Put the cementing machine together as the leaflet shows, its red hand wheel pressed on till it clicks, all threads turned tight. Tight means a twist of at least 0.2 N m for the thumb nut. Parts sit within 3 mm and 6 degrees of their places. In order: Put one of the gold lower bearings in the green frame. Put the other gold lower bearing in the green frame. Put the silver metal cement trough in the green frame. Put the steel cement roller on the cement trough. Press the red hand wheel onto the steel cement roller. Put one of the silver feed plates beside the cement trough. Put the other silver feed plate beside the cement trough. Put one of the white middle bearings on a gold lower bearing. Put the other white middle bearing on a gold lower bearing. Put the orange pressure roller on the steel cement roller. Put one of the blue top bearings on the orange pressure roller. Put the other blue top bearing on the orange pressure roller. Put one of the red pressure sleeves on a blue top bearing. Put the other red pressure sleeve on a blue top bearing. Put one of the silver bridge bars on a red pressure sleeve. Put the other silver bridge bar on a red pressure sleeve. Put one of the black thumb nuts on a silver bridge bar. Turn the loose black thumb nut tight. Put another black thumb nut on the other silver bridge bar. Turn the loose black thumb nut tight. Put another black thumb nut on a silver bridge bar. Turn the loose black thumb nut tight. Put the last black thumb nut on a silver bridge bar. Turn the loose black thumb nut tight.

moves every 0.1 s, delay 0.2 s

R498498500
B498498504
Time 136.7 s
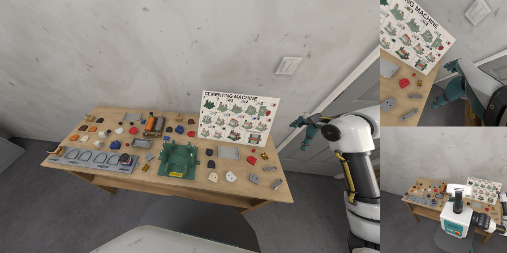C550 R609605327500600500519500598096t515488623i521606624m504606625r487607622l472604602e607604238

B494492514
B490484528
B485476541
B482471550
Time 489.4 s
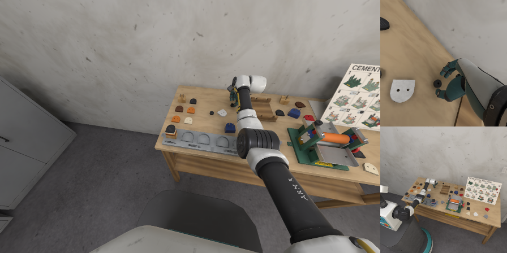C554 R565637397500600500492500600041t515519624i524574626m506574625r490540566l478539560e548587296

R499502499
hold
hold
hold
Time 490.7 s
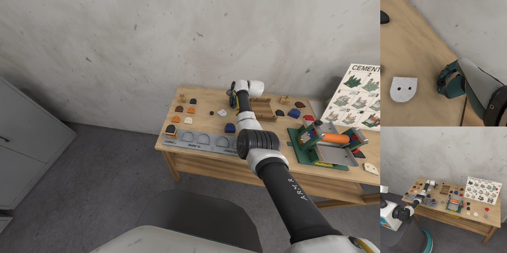C554 R565641397500600500492500600019t515529625i524563626m506562625r490540566l478539559e548587296

Rt502516496i498490497m500494498r500500497l501501497
Rt502515496
Rr500500497l500500498
Rr500500497l500500498
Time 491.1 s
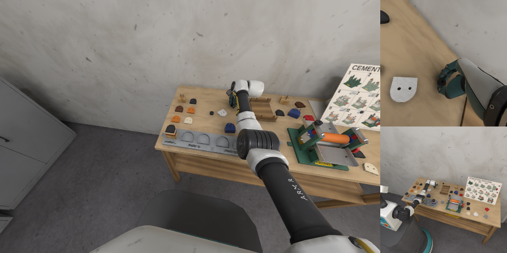C554 R565641397500600500492500600017t515530624i525563626m506562625r490540562l479540555e548587296

R498493498
R498483498r500501497l500501498
R502470497
R508459493
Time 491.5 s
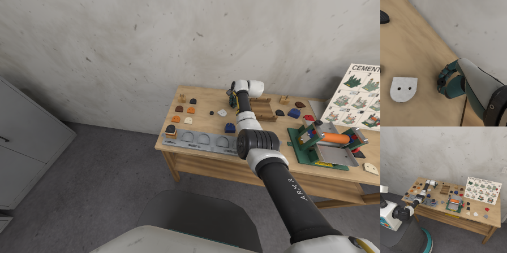C554 R565640397500600500492500600017t515530624i524563626m506562625r490540559l479540553e548588296

R521459485500502500500
R535467475500503500500r500501499l500501499
R546477468499504500500
R550481465499503500500
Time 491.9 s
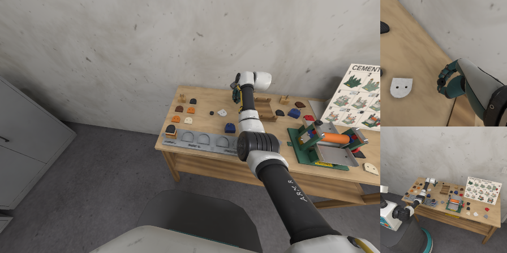C554 R570626393500600501494499600017t515530624i524563626m506562625r490541557l478541552e551592293

R550482465499503500500r499502499
R550483465500503500500
R549483465500504500500
R550482465500504500500
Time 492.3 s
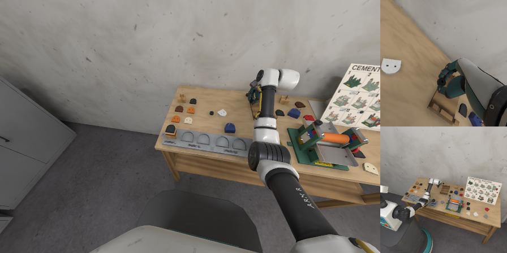C554 R589619380500600500498500600017t515530624i524563626m506562625r490542556l478542551e563598287

R550482465499504500500
R550482465499503500500
R549483465499503500500
R550482465500504500500
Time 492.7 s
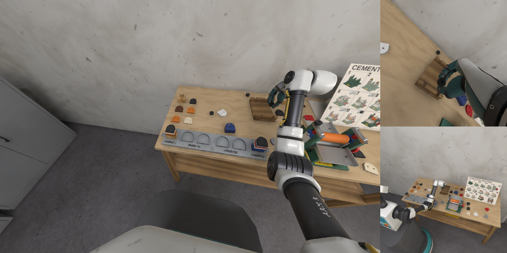C554 R608613367500600500503500600017t515530624i524563626m506562625r490543556l478542551e578600279

R550482465500504500500
R550482465500504500500
R550481465500504500500
R549482465500504500500
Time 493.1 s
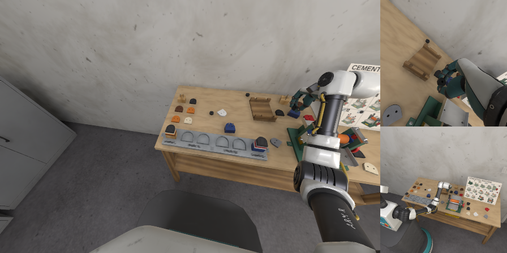C554 R628607354500600500508500600017t515530624i524563626m506562625r490543556l478542551e594596268

R549482465500503500500
R549482465500503500500
R549482466500504500500
R549482466500504499500
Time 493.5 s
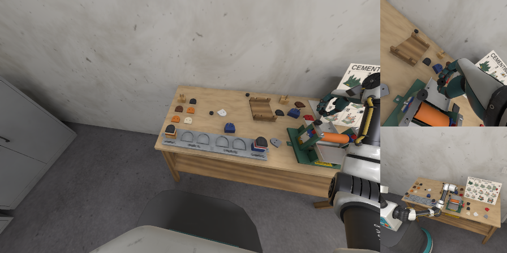C554 R647601341500600500513500599017t515530624i524563626m506562625r490543556l478542551e607589258

R543487469500503499500
R535495474500502499500
R522506483500502500500
R510512492
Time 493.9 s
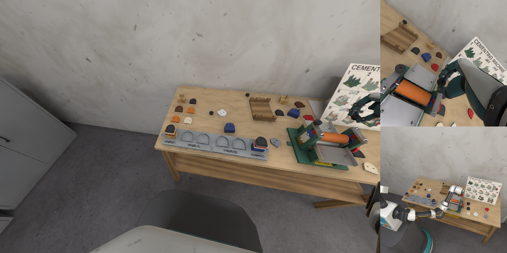C554 R665596329500600500517500599017t515530624i524563626m506562625r490543556l478542551e614581251

R501512498
R498507499
hold
hold
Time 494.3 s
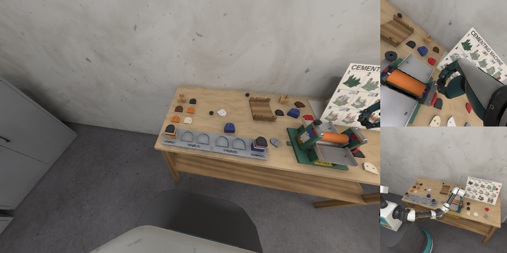C554 R669600326500600500519500598017t515530624i524563626m506562625r490543556l478542551e614581249

hold
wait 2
Rt503515496i498489497m499493497
hold
hold
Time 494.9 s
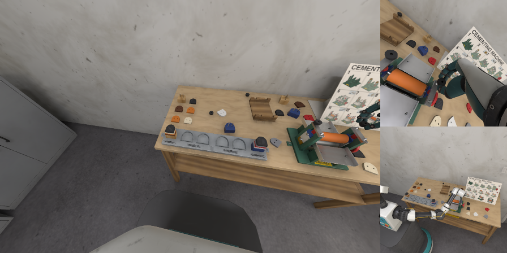C554 R669601326500600500519500598017t515530624i524563626m506562625r490543556l478542551e615582249

R498499500
R499501500
R499502500
R499503500
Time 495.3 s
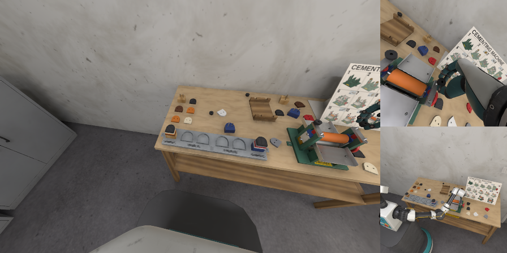C554 R669601326500600500519500598017t516530625i524562626m505561625r490543556l478542551e614582249

R498503499m500495498
R498504499
R498503499
R498503499
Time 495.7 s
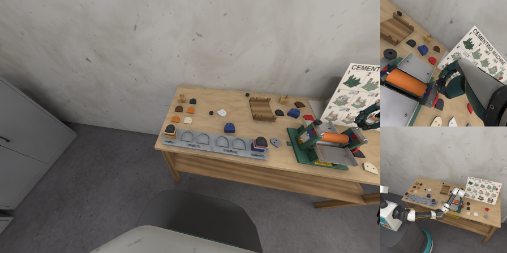C554 R670603326500600500519500598017t516530625i524562626m505561625r490543556l478542551e614582249

R498503499
R499503499
R499502499
hold
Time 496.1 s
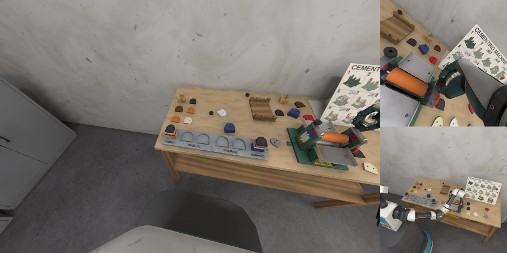C554 R669605326500600500519500598017t515529625i524562626m505561625r490543556l478542551e614583248

Rt501515495
R499498499500500500500
hold
hold
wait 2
